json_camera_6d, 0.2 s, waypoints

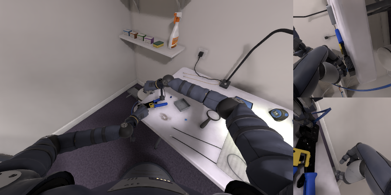R 13 -36 748, -3 32 95, -99 -17 2, 10, tips 15 29 124, 15 65 126, 6 44 74, -10 40 66, -22 40 59. L -41 69 667, -21 -41 89, -97 23 -13, 0, tips 13 -39 123, 16 -54 125, 7 -45 62, -10 -43 56, -22 -42 51. Base. Head 2 50. Camera 1323, 0 -65 -76
{"right": {"position": [0.013, -0.036, 0.748], "rotation": [-0.166, 0.931, -0.324, -0.986, -0.167, 0.025], "gripper": 0.010, "thumb": [0.015, 0.029, 0.124], "index": [0.015, 0.065, 0.126], "middle": [0.006, 0.044, 0.074], "ring": [-0.010, 0.040, 0.066], "little": [-0.022, 0.040, 0.059]}, "left": {"position": [-0.041, 0.069, 0.667], "rotation": [0.151, 0.885, 0.441, -0.966, 0.228, -0.125], "gripper": 0.000, "thumb": [0.013, -0.039, 0.123], "index": [0.016, -0.054, 0.125], "middle": [0.007, -0.045, 0.062], "ring": [-0.010, -0.043, 0.056], "little": [-0.022, -0.042, 0.051]}, "base": [0.000, 0.000, 0.000], "head": [0.041, 0.865]}

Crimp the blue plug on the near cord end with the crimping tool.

{"right": {"position": [0.013, -0.036, 0.749], "rotation": [-0.166, 0.931, -0.325, -0.986, -0.167, 0.025], "gripper": 0.010, "thumb": [0.015, 0.029, 0.125], "index": [0.015, 0.064, 0.126], "middle": [0.006, 0.043, 0.074], "ring": [-0.010, 0.040, 0.065], "little": [-0.021, 0.040, 0.059]}, "left": {"position": [-0.043, 0.070, 0.669], "rotation": [0.148, 0.890, 0.432, -0.965, 0.225, -0.132], "gripper": 0.000, "thumb": [0.022, -0.062, 0.113], "index": [0.021, -0.029, 0.112], "middle": [0.006, -0.045, 0.062], "ring": [-0.010, -0.043, 0.055], "little": [-0.021, -0.041, 0.051]}, "base": [0.000, 0.000, 0.000], "head": [0.041, 0.865]}
